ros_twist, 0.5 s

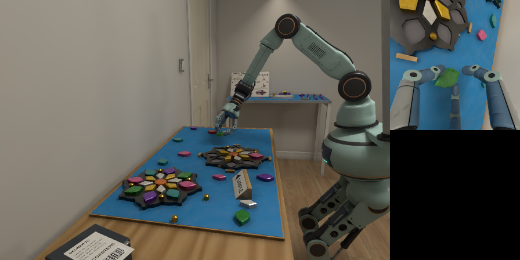R 539 -7 84, 41 49 -77, 91 -25 33, 40, tips 0 -30 146, 21 12 146, -26 15 147. Base. Camera 359 1228 433, 24 -94 -26, -97 -24 -3

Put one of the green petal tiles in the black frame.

twist: {linear: {x: -0.207, y: 0.157, z: -0.003}, angular: {x: 0.00, y: 0.00, z: 0.35}}
gripper: {position: 0.025}
thumb: {thumb_x: 0.000, thumb_y: 0.000, thumb_z: 0.000}
index: {index_x: 0.000, index_y: 0.000, index_z: 0.000}
middle: {middle_x: 0.000, middle_y: 0.000, middle_z: 0.000}
cmd_vel: {linear: {x: 0.000, y: 0.000}, angular: {z: 0.000}}
